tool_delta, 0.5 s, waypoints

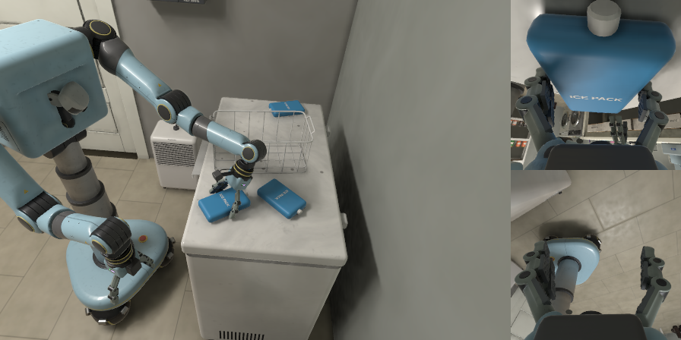R -301 844 420, -1 100 1, -46 0 -89, 104. L -70 823 695, -42 88 -22, 52 4 -85, 101. Camera 1682, 4 68 73, 100 -5 0

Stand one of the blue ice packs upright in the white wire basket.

R500501500 L495501493499499501488
